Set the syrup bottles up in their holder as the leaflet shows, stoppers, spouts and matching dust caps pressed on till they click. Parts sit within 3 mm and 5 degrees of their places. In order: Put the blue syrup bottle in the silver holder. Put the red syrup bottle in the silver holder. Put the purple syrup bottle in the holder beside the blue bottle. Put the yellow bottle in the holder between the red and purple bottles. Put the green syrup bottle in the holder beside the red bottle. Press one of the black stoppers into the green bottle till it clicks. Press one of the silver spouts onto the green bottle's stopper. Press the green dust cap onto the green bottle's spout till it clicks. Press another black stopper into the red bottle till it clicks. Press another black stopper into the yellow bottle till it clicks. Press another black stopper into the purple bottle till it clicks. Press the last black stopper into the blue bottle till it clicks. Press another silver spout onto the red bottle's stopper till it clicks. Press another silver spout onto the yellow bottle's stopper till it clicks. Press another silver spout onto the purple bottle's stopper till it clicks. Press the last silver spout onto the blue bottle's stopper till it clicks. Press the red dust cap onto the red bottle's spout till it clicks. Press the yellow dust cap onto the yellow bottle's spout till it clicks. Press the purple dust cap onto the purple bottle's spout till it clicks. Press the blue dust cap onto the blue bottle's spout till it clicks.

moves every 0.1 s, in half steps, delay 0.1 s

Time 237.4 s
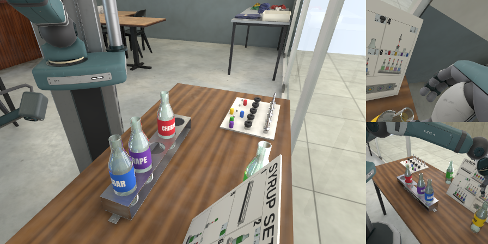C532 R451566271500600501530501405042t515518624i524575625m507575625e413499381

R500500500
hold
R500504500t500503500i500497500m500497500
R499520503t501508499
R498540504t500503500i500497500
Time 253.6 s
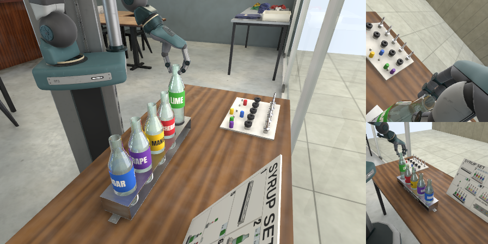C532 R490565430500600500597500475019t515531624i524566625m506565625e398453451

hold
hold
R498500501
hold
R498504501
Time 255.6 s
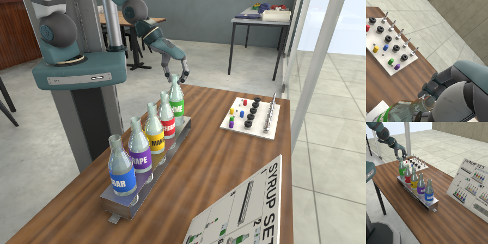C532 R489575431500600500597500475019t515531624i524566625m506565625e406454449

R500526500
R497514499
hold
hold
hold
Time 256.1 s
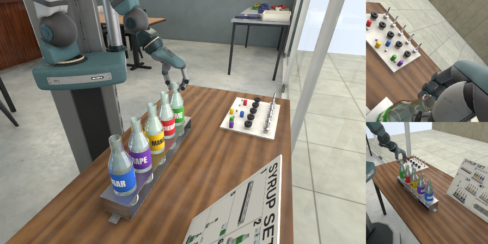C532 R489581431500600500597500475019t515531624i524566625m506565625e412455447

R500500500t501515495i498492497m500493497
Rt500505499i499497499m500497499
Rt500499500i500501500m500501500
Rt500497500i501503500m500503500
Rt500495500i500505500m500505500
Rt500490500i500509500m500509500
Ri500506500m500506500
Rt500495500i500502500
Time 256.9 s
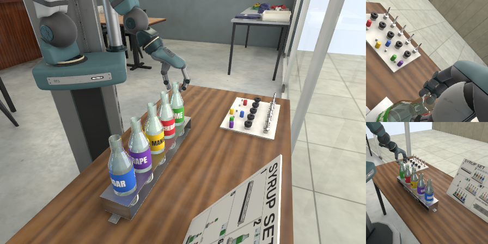C532 R489581431500600500597500475034t515523624i524573625m506572625e412455447

R500500500
hold
R500496500
R500474500
R503450501
R513428501
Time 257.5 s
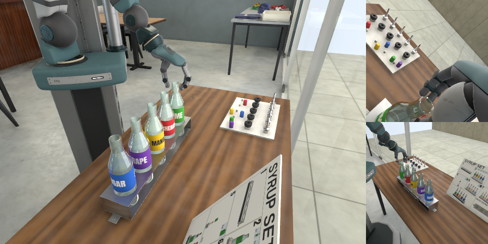C532 R489577431500600500597500475038t515520624i524573625m506574625e410455448

R532420501500498500500
R563452504500494500500
R588494507500492500500
R598532507500492500500
R596548509500494500500
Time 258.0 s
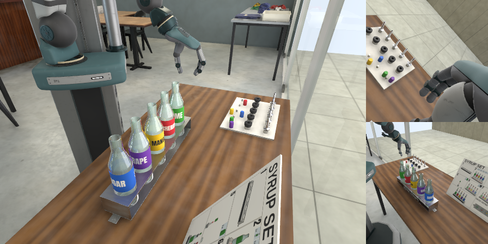C532 R504567431500600500598500479038t515520624i524573625m506574625e408454449

R590558510502494499500
R589562508501496497500
R586566508501496497500
R586566508499496498500
R585566506499496498500
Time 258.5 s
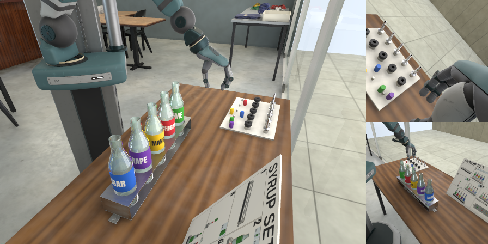C532 R527582433499600500599501483038t515520624i524573625m506574625e434465445

R585566506499496498500
R585568509501496497500
R585568509
R581568507501498497500
R575568506499496498500
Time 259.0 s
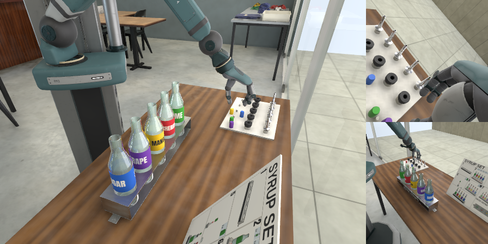C532 R549599435499600500599501486038t515520624i524573625m506574625e455483444

R560558504
R541546504
R520526501
R506510501
hold
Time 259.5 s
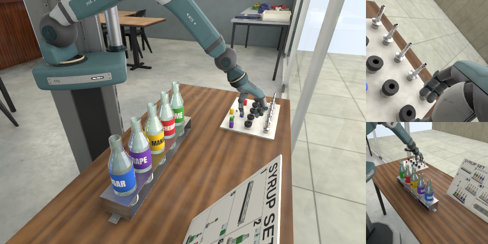C532 R560610436499600500599501488038t515520624i524573625m506574625e466499444

hold
R500526500t500502500i500501500
R500548500t500506499i500499500m500498499
R500554500t500501500m500498500
R500542500t500504499
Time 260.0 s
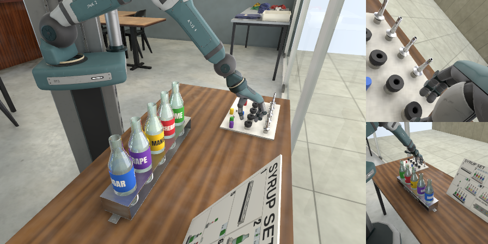C532 R560617436499600500599501488035t515523624i524573625m506573625e467502443

R498524501t501506499i499497500m500497500
Rt500498500i500499500m501500500
hold
Rm500501500
Rt500503500i500496500m500496500
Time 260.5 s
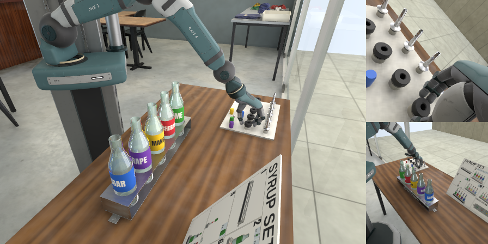C532 R560621436500600500599500488033t515523624i524571625m507572625e469506443

Rt500504500
Rm500496500
Rt500503500i500496500m500496500
Rt500503500m500496500
Rt500498500i500496500m500496500
Rt501512497i499495499m499495498
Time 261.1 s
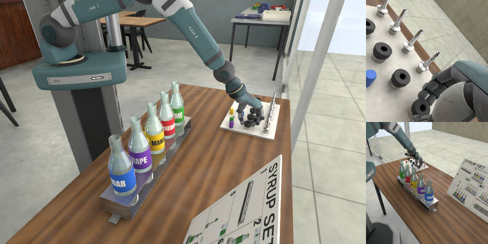C532 R560621436500600500599500488025t515526624i524566625m507566625e469506443

R500500500500500500500t503526491i498489496m499489495
R498496501t504535486i498486495m499486493
R496472501t503530488
R487444499i498484495m500486494
R465420497t502527490
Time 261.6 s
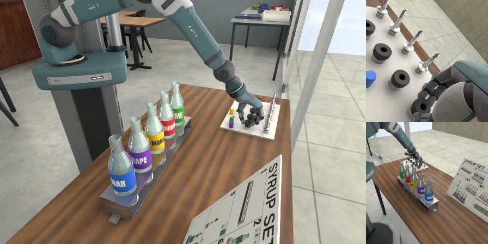C532 R560619436500600500599500488020t516530623i524566625m506564624e468505443

R439412495500502500500t502525491i497486496m500488495
R422412494500504500500t502522492i498487496m500489496
R415418494t502520494i498489497m500491497
R411422492501504502500t501518495i498490497
R408424491501504502500t501516495i498491497m499492497
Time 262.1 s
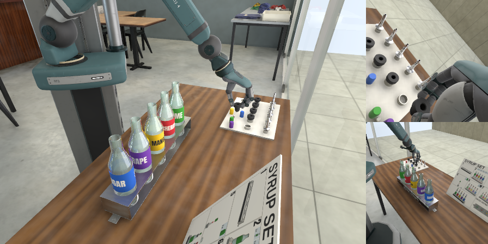C532 R545598435501600500599499486021t515529624i524565625m507565625e455482444

R406426492499504503500t501515495
R406428492499504503500t501515496i499492498m500493498
R406428492499504503500m500492497
R406428492501506502500t502519494i499490497m500491496
R404430491501506502500
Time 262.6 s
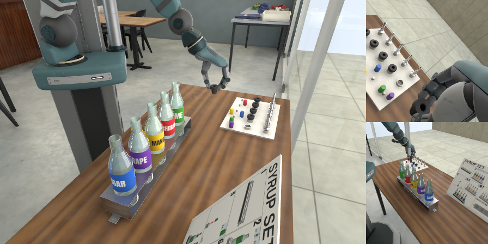C532 R521579433501600500598499483022t515529624i524566625m506565625e431463446

R401434491499506503500t502520494i498489497m500490497
R398442490499508503500
R400458489501508502500
R421490492499506503500
R449520495499504503500t502518495i498490497m500491496
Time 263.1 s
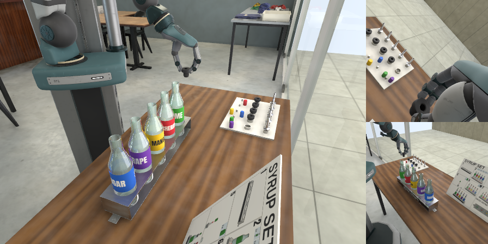C532 R496564432501600500597499476021t515529624i524565625m506565625e402453450

R478524495t501516495
Rt501516496i499491498m499492497
Rt501515496
hold
R500502500i498492498m500493498
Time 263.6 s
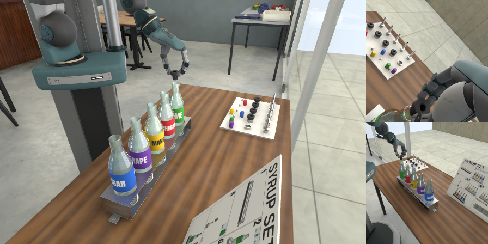C532 R489567431500600500597500475021t515528624i524565625m506564625e399453451

R500506500t501514497m500494498
R502510499t501513497i498493498
R502514499t501512497i499493498
R502516499t501511497m500495498
R500518500i499494498
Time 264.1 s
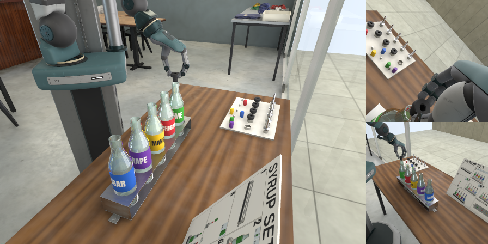C532 R490568431500600500597500475022t515528624i523565626m506564626e401453450

R500518500t501510497
R500520500
R500518500t501512497
R500512500t502515496i499493498m500494497
Rt502517495i499492497m500493497
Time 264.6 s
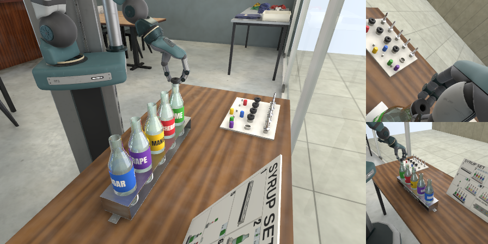C532 R490573431500600500597500475022t515528624i523565625m506564625e405454449

hold
Rt502517495i499491497
Rt501513497i499493499m500494498
Rt500504499i500498499m500498499
Rt500499500i500501500m500501500
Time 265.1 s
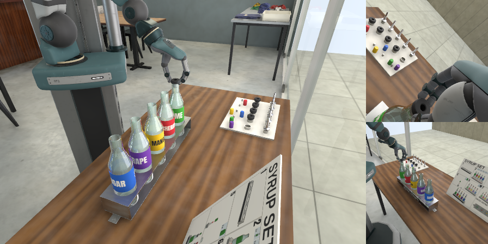C532 R490574431500600500597500475021t515528624i524565625m506564625e406454449

Rt500497500i500503500m500503500
Rt500497500i500503500m500503500
hold
Rm500502500
Rm500502500
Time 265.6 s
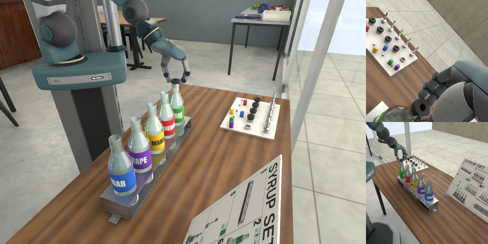C532 R490574431500600500597500475029t514525624i524569625m506568625e406454449

Ri500501500
hold
R500496500
R499484498
R499476498
R500480500m501500500
hold
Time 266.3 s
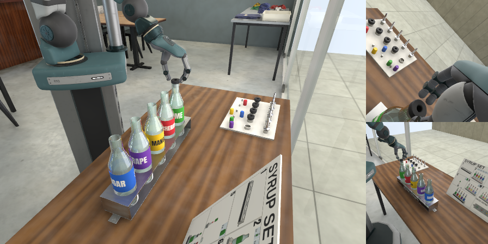C532 R490571430500600500597500475030t514524624i524569625m506570625e403454449

hold
hold
R497498499t501505500i500495500m500494500
R498496501t501511500i500489500m500488500
R500496500t501511500
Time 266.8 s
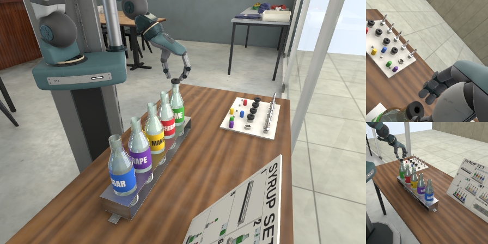C532 R490570431500600500597500475029t515525624i524569625m507569625e402453450

Rt500504499i499499500m499498499
R500502500t501515495i498494498m499493497
R500504500t500503499i499498500m500497499
R500506500t501514495i499491497m500491497
R500508500t503521490i499488495m499488494
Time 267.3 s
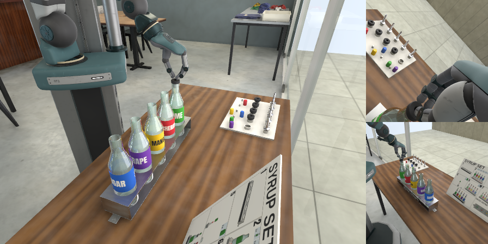C532 R490570431500600500597500475001t516541622i523558624m506556623e402453450

R498516501t499495503i501500501m500503502
R498522501t499491503i501504502m500504502
R497524499t499490504i501504502m501506503
R497528499t500495502i500504502m500502502
Rt500500501i500503501m500500501
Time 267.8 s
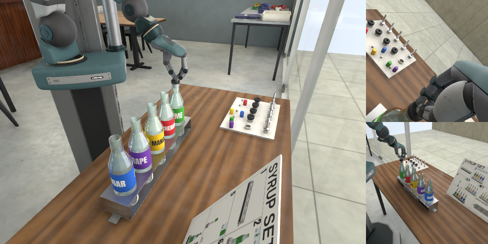C532 R490572431501600500597499475000t516544621i523553623m506554623e404454449

R497522499t501504499i500501500m500498499
R497504499
R497486499m500498500
R499482498t500502500i500500501m500499500
Rt500502500
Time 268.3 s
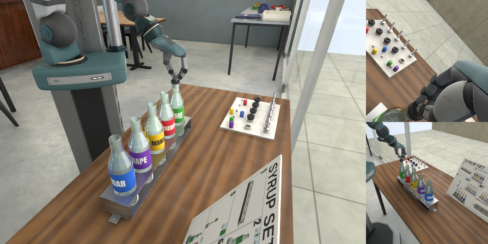C532 R490571431500600500597500475000t516545621i523555623m506553623e403454450

Rt499491503i501502502m500504502
hold
R503496501t499486503i500507501m500509502
R514484500t500488501i500508500m500510500
R535474499500498500500
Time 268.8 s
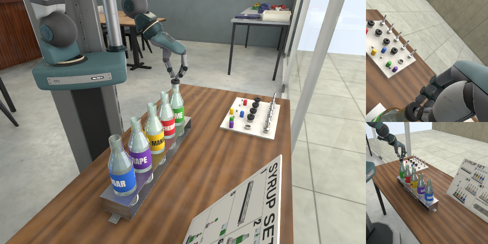C532 R490569431500600500597500475006t515537624i524558626m506558625e401453450

R565486498500496500500t500496500
R592504497500496500500
R604522499500496500500
R605528500500494500500
R603532500
